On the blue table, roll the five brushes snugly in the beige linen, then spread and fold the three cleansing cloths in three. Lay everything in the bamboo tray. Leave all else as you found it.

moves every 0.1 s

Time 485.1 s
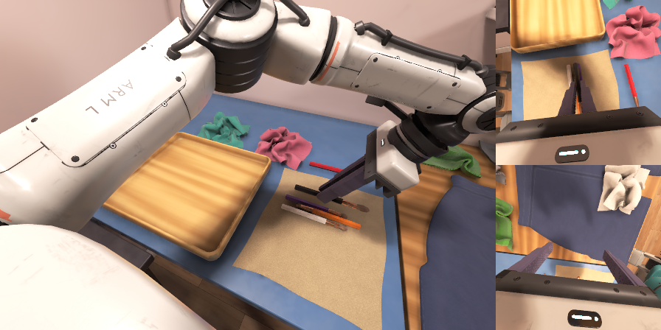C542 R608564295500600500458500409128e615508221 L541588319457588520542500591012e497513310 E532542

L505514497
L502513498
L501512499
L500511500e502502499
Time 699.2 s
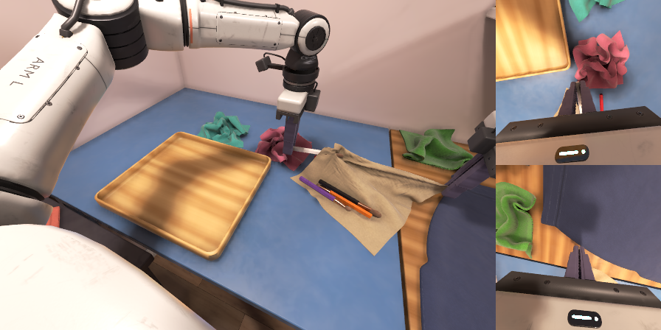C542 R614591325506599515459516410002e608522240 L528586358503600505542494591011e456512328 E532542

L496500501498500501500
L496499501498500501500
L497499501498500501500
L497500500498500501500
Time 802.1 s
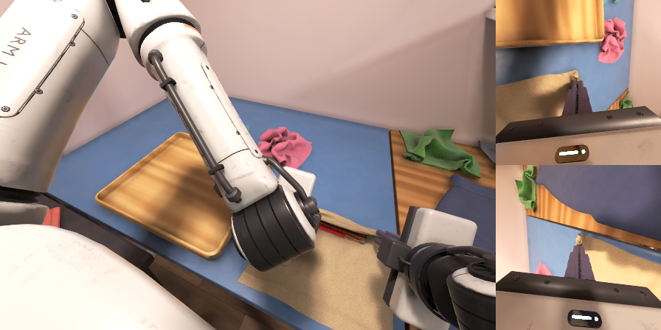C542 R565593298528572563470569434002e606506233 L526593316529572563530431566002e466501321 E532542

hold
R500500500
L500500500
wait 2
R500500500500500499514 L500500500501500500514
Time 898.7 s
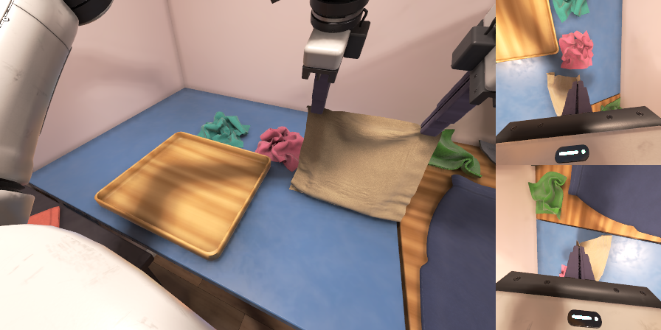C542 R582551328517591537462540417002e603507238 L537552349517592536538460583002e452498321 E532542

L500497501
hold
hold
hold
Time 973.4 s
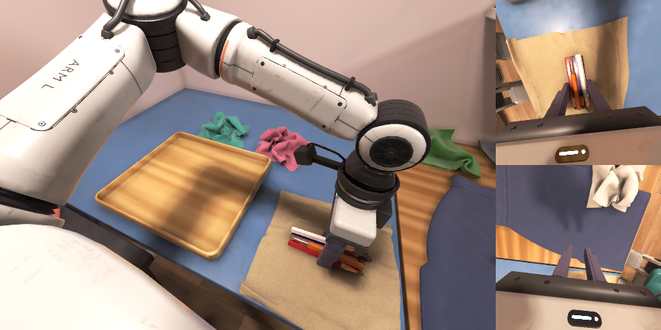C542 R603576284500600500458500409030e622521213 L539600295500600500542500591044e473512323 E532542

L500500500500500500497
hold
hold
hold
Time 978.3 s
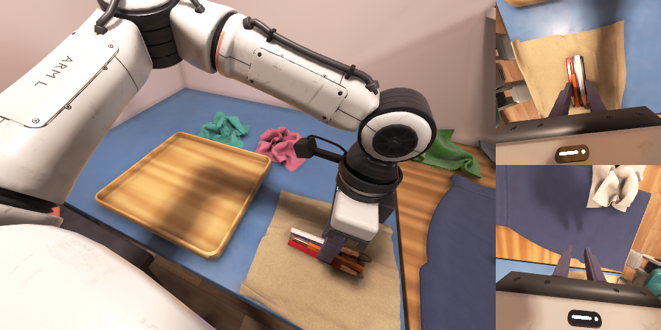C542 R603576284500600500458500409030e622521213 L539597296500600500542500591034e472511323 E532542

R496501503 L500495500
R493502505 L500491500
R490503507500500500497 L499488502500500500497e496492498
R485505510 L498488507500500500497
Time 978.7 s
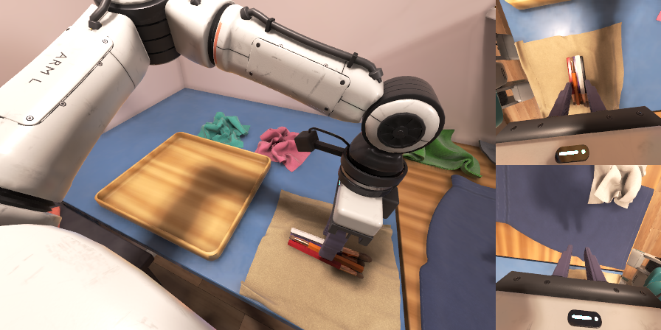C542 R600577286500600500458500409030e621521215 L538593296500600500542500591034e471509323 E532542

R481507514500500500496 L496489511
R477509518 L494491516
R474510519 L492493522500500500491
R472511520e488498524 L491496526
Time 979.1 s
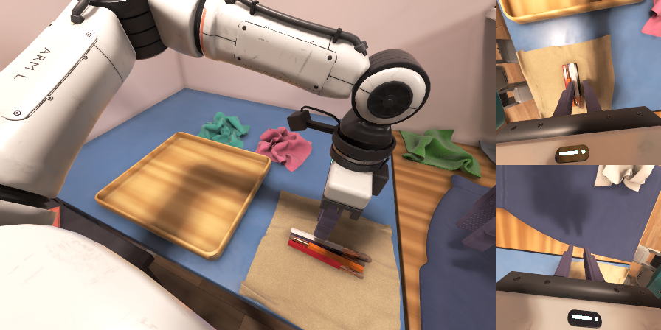C542 R590581293500600499458499409026e618521224 L536589303500600500542500591024e465508324 E532542

R472513521501500500497 L491498528
R473514520 L490501530
R474515518 L490505531
R476515516 L491507531e487505504
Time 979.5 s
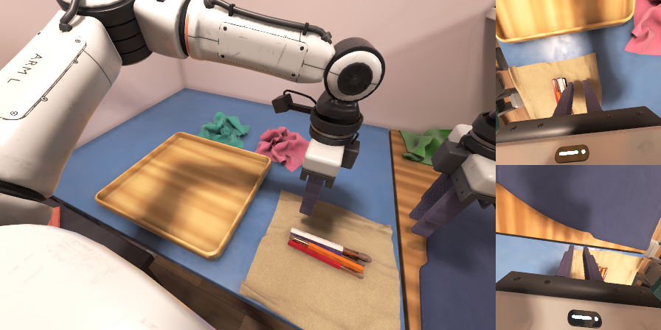C542 R578587302500600500458500409023e612522235 L532590316500600499542501591024e458511327 E532542

R479515513 L492508530501500500497
R484512510 L493506523
R489508507 L495505516
R495504503 L498503508
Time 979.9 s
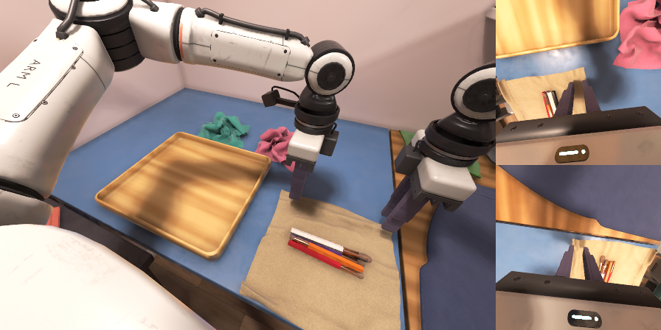C542 R571592307500600500458500409023e608525241 L529593326500600500542500591021e454513328 E532542

hold
L500499500
L500499500500500500500
hold
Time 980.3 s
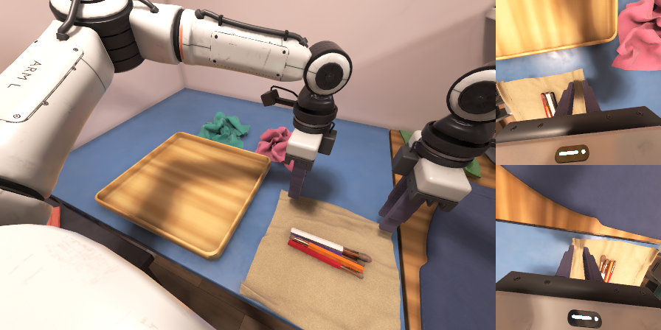C542 R570593307500600500458500409023e608525242 L528593327500600500542500591021e454513328 E532542

hold
hold
R500502500 L500503500
R500505500 L500506500
R500509501 L500509500
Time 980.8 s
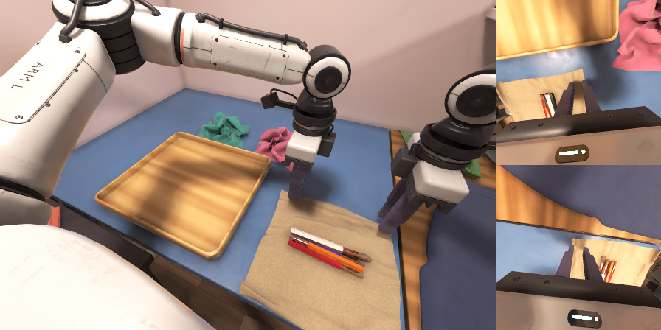C542 R570594307500600500458500409023e608525242 L528594327500600500542500591021e454514329 E532542

R500512501 L501512501
R500514501 L501513501
R500513500 L500512501
R500509500 L500510500
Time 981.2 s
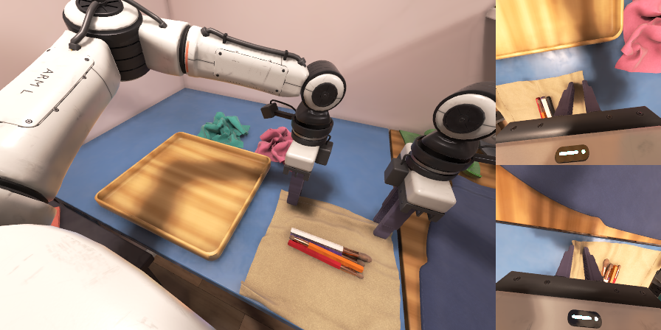C542 R570600307500600500458500409023e608528242 L529600328500600500542500591021e455517329 E532542

R500506500 L500507500
R501504501500500500497
Re500497499 L500502500
R500501500
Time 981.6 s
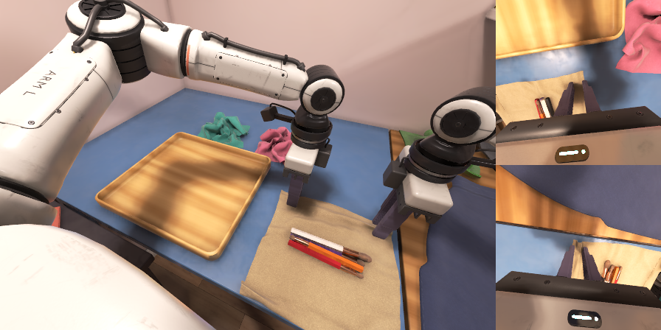C542 R571601308500600500458500409020e608529242 L529601328500600500542500591021e455518330 E532542

hold
hold
hold
R500501500500500500496 L500502500500500500496
hold
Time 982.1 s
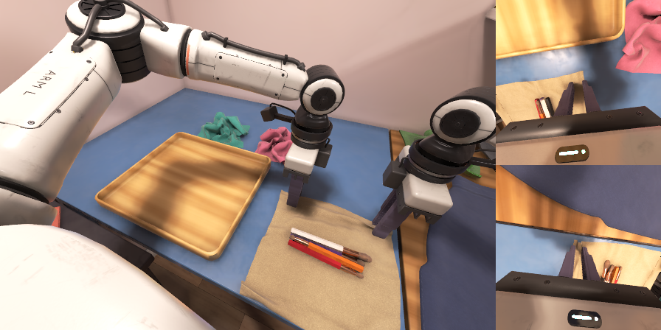C542 R571601307500600500458500409016e608528242 L529601328500600500542500591021e455518330 E532542

R500501500500500500496
L500502500499500500506
R500501500500500500497 L500502500499500500506
L500502500500500500506
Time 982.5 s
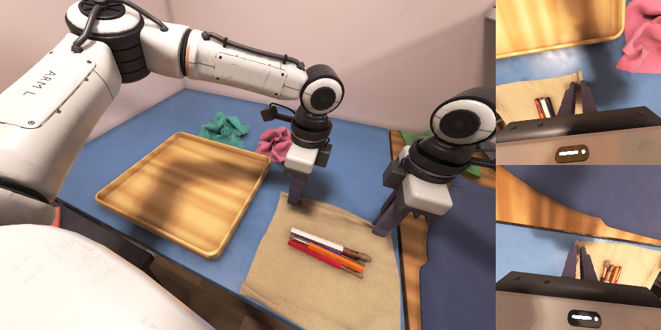C542 R570601307500600501458501409009e608528242 L529601328500600500542500591013e455518330 E532542

R500501500499500500497 L500502500500500500506
L500502500500500500506
R500501500500500501497 L499502500500500501506
L499502500500500501506
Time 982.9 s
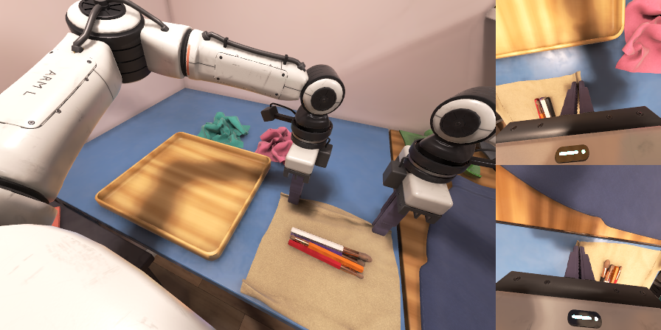C542 R570601307500600500458500409002e608528242 L529601328500600500542500591005e455518330 E532542

L499502500499500500506
R501501500500500499506
L499502500500500500506
Le502497499
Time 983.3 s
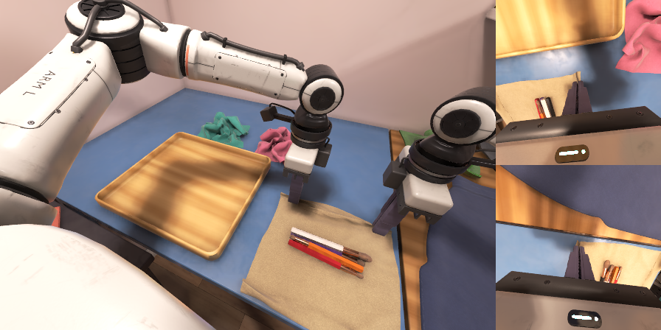C542 R571601307500600500458500409002e608528242 L529601328501600500542500591002e455518330 E532542

R500501500
hold
hold
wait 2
R501500501500500500504 L500501501500500501504
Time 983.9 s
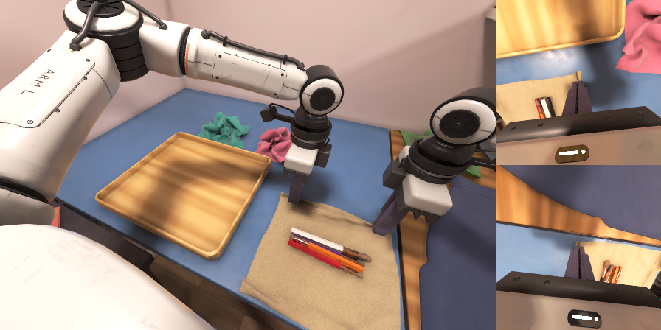C542 R571601307500600500458500409002e608528242 L529601328501600500542500591002e455517330 E532542

hold
R501498502 L501499502
R501497504 L501498504
R502498505 L502498505
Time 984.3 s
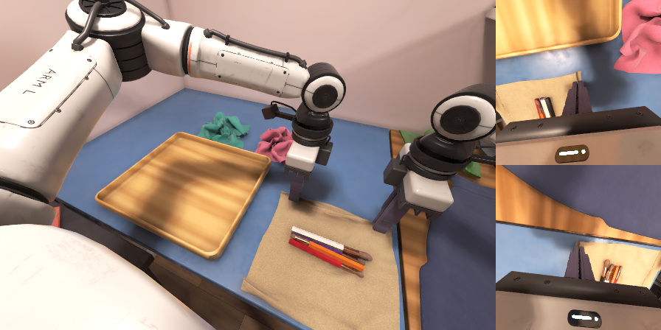C542 R571600309500600500458500409002e608528243 L529600329500600500542500591002e456517329 E532542

R502499505 L502499505
R503499505 L502499505
R502499505 L502499504
R501500504 L502500503
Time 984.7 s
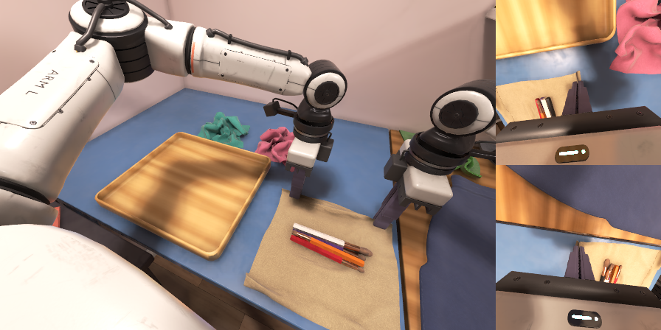C542 R572600311500600500458500409002e607528244 L530600331500600500542500591002e457517329 E532542

R501500502 L502500503
R501500501
hold
hold
hold
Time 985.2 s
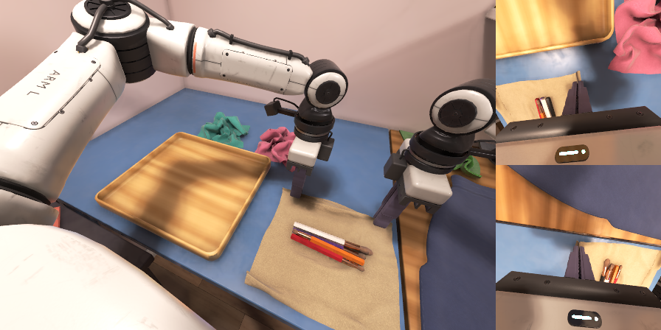C542 R572600311500600500458500409002e606528244 L530600331500600500542500591002e457517329 E532542

R499498498 L499497499
R499494497 L498494497
R498490495 L497490495
R497488493501500500500 L497487494501500499500
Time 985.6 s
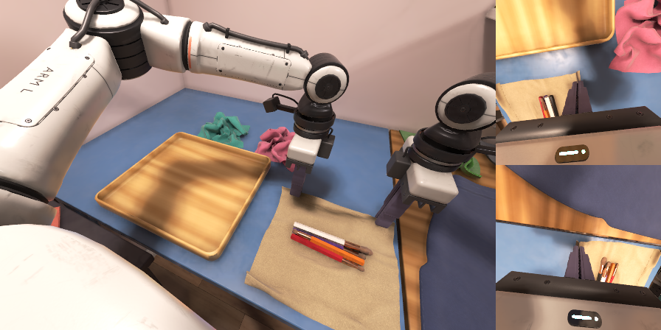C542 R571597309500600501458501409002e607527243 L530596330500600501542499591002e456516329 E532542

R497485493502500499500 L497484492502500499500
R496484492502500499500 L496483492502500499500
R496485491502500499500 L495485491502500499500e493488496
R496486490503500499500 L495486490503500499500e493487495
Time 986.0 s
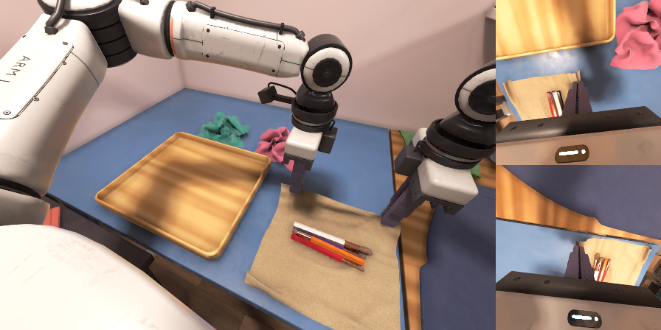C542 R570590306502600505458505409002e609523240 L528589326502600505542495591002e452511328 E532542

R495487489503500499500 L495487488503500499500e493489496
R494489489503500498500 L494488487503500499500e493490496
R494491487502500498500 L493490486503500499500
R494492486502500499500e504491490 L493492485503500499500
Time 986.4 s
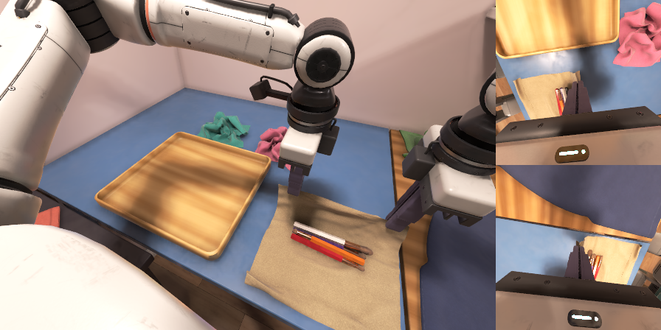C542 R567585300504599510459511410002e611520236 L525584320504599510542489590002e449507326 E532542

R493494485503500499500 L493493485503500499500
R493496485503500499500 L493495485503500499500
R493498485503500499500 L493498484503500499500
R493500484503500498500 L493500484503500498500
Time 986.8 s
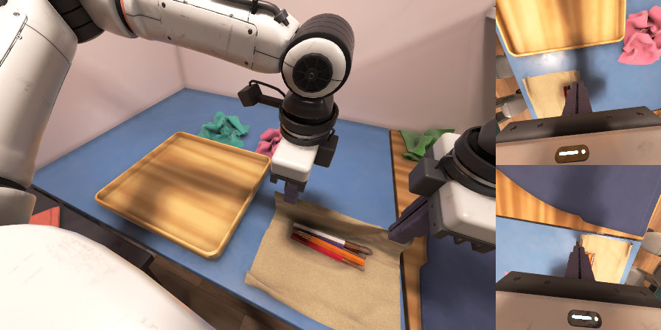C542 R564583293506599515459516410002e613517231 L522582313507599515541483590002e447504324 E532542

R493502485503500498500 L492502484502500498500
R493503485503500499500 L492504484503500499500
R493506486503500499500 L493506485503500499500e502493496
R494508487503500498500 L494508485503500499500
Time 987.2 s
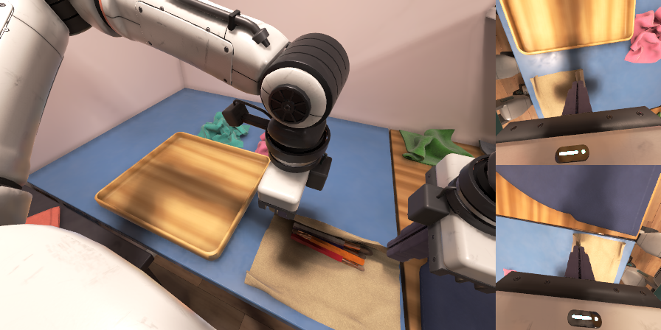C542 R561585287509598520459522411002e615517228 L519585306509598520541478589002e446501323 E532542

R494509488503500498500 L494510487504500498500
R495510489504500499500 L495511489504500498500
R497510492504500499500 L496511491503500499500
R498510494503500498500 L497511493503500499500
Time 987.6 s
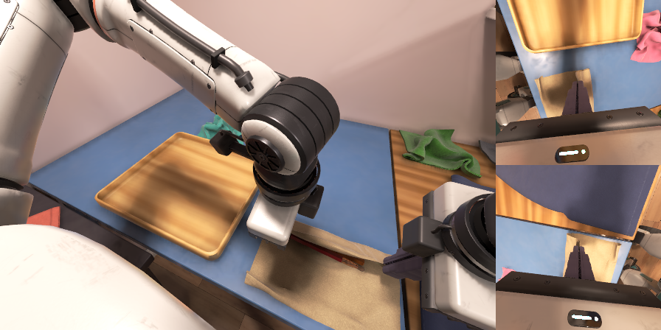C542 R559590283511596526460528413002e616518227 L517589302511596525540472587002e449500323 E532542

R498510495502500498500e499499502 L497511496503500498500
R498510497503500499500 L498510497503501498500
R499509498503500499500 L499510498503500499500
R500509498503500499500 L499510499503500499500
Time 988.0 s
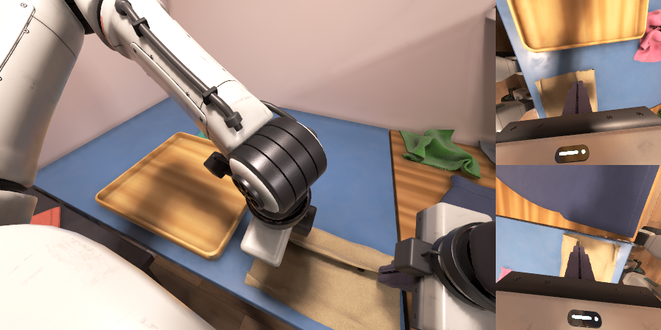C542 R559594281514594530460533414002e616519227 L516594300514594530539467586002e452501323 E532542

R499508500503500499500 L499510499503500499500
R499508500503500499500 L500509499502500499500
R500506500502500498500 L501506501502500499500
R500504501502500499500 L500504501502500499500
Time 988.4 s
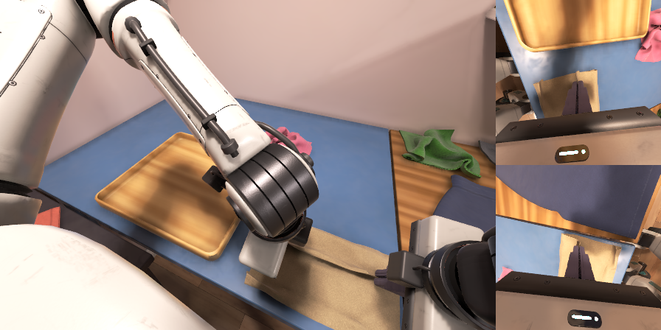C542 R558597281515593534461537416002e616521229 L516598300515593533539463584002e455502323 E532542

hold
R501501500
L500500500
hold
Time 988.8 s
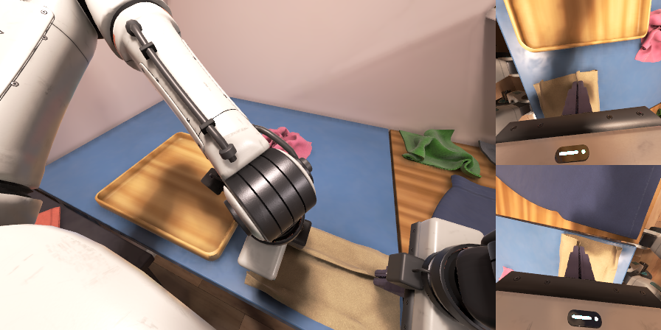C542 R559598282515593534461538416002e616521228 L516598300516593534539463584002e456502323 E532542

hold
hold
R500500500498500500500 L500501500499500500500
R500501500496500501500 L500501500497500501500
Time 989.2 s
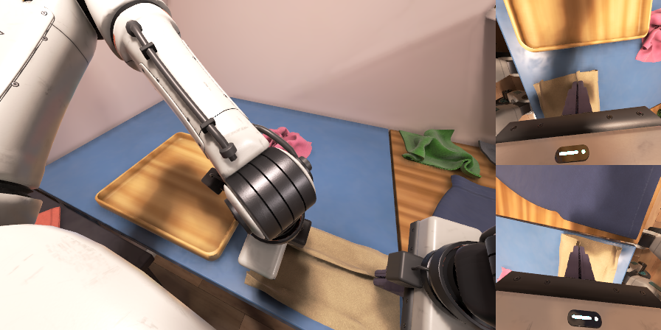C542 R559598282515593532461536415002e616521229 L516598300515593533539464585002e456502323 E532542

R500502500494500502500 L500502501494500503500
R500502500493500504500 L501502501492500504500
R500502501492500504500 L501502501492500504500e491503503
R500502501491500504500 L500502501491500504500
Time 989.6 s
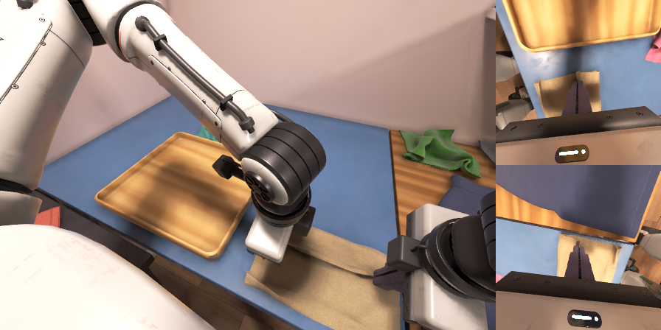C542 R559598282510597521459523412002e616522229 L516599301510597521541476588002e452504325 E532542

R500502500491500504500 L500501501491500504500
R501502500492500504500 L500501501492500503500
R501502500494500503500 L500502500494500503500
R500501500496500502500 L500501500496500502500
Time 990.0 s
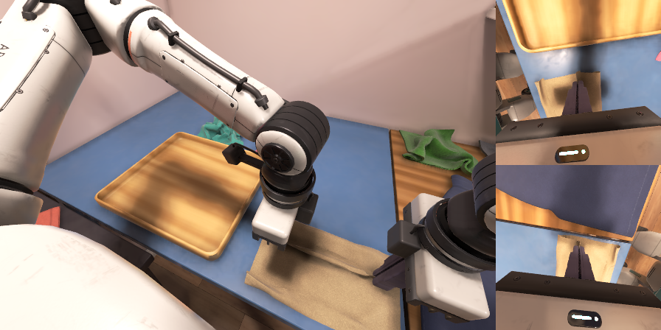C542 R559599282504599510459511410002e616524230 L516599301505599510542489590002e450507326 E532542

hold
hold
hold
R500500500500500500512 L500500500500500500512
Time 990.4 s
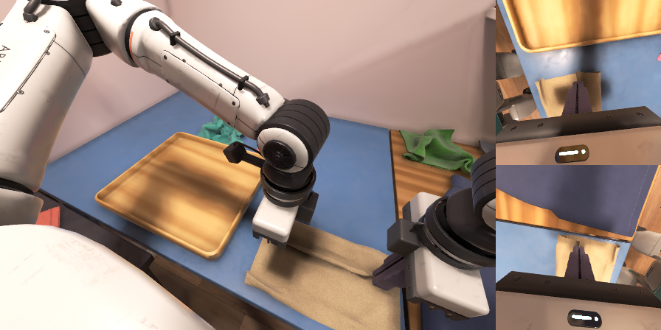C542 R559599282504599510459510410002e616524230 L516599301505599509542489590002e449508326 E532542

hold
hold
hold
hold
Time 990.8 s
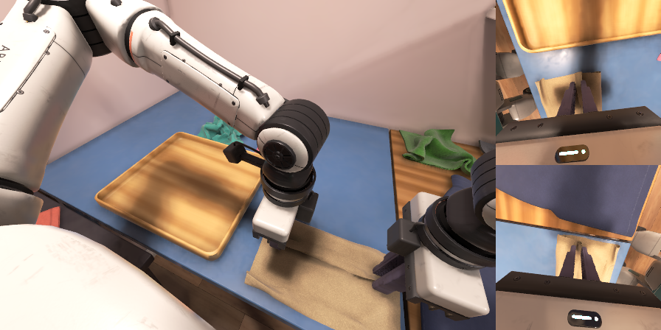C542 R559599282504599510459510410014e616524230 L516599301505599509542489590014e449508326 E532542

hold
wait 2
R500498500 L500498500500500501500
R501495499499500500500 L499495500499500501500
R501491499 L499491500
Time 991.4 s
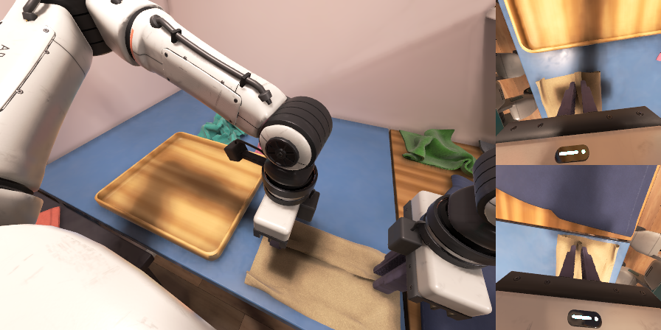C542 R559598282504600509458510410014e616523230 L516598301504600509542490590014e449507326 E532542

R500488498498500501500e499492498 L498488499498500501500
R498487494497500501500e499489497 L496486496498500501500
R496486490497500501508e500493497 L494485491497500501508
R490487482496500502500e500494497 L490487483496500502500
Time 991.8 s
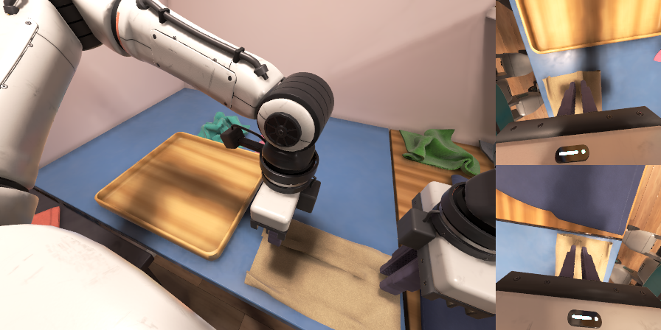C542 R558592279502600506458506409014e615520229 L514592299503600505542494591014e446506325 E532542

R486490475496501502500 L486490476496500503500
R484496471497500501500 L485496472497500502500
R484502472497500501500 L486503471497500501500e502494497
R487505478 L489505476
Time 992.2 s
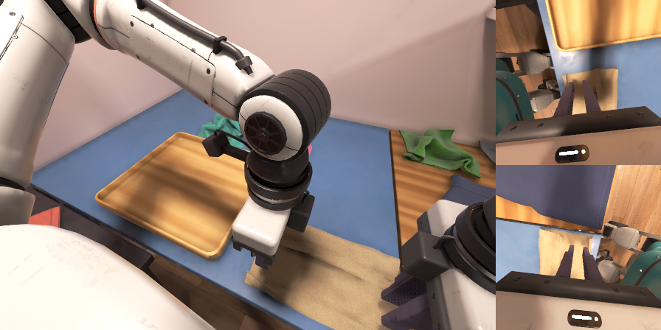C542 R551590267500600501458501409022e615518228 L508591287501600501542499591022e446503324 E532542

R491506485 L492505484
R495504492 L496503492
hold
hold
hold
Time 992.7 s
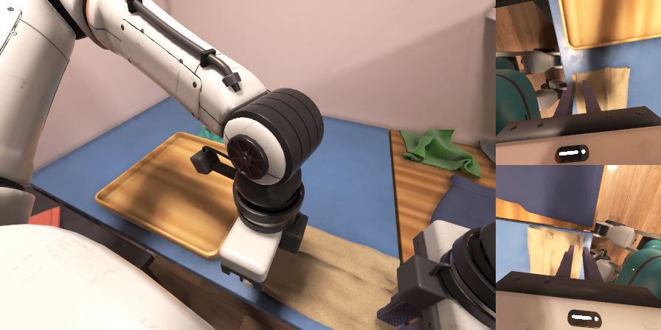C542 R549592263500600500458500409022e615518228 L506592283500600500542500591022e447503324 E532542

R500502499 L499502499
R500505497 L499505497
R499508495 L498508495
R499509494 L497510494
